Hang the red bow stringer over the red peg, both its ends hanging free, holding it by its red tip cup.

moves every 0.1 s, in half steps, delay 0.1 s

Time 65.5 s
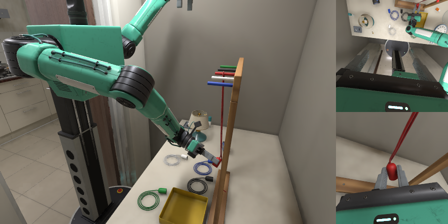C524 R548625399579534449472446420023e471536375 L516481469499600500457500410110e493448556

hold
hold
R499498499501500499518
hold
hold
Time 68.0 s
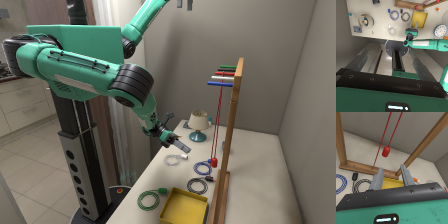C524 R520620411579534449472447420041e471535373 L516481469499600500457500410110e493448556

hold
hold
hold
hold
hold
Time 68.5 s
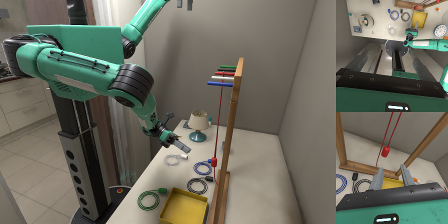C524 R520620411579534449472447420041e471535373 L516481469499600500457500410110e493448556

hold
hold
hold
hold
hold
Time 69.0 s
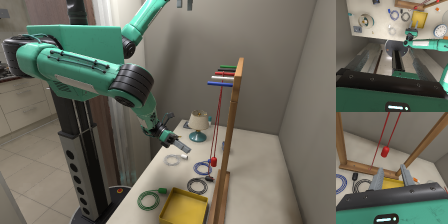C524 R520620411579534449472447420041e471535373 L516481469499600500457500410110e493448556

hold
hold
hold
hold
hold
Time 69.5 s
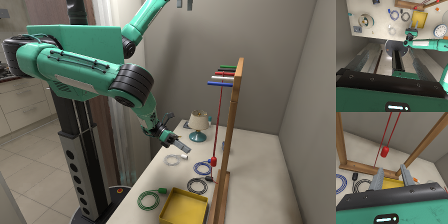C524 R520620411579534449472447420041e471535373 L516481469499600500457500410110e493448556

hold
hold
hold
hold
hold
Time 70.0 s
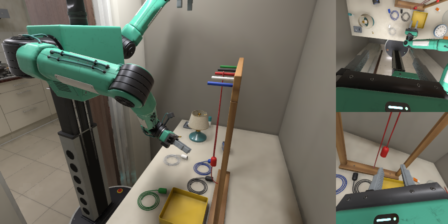C524 R520620411579534449472447420041e471535373 L516481469499600500457500410110e493448556

hold
hold
hold
hold
hold
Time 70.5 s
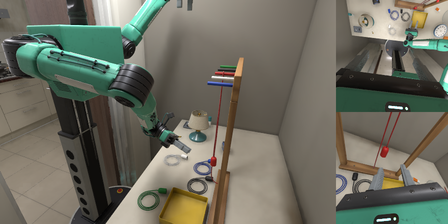C524 R520620411579534449472447420041e471535373 L516481469499600500457500410110e493448556

hold
hold
hold
hold
hold
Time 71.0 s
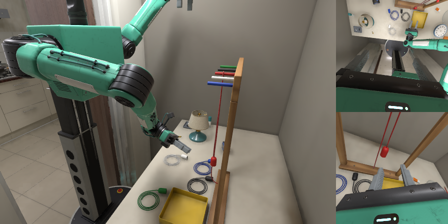C524 R520620411579534449472447420041e471535373 L516481469499600500457500410110e493448556

done
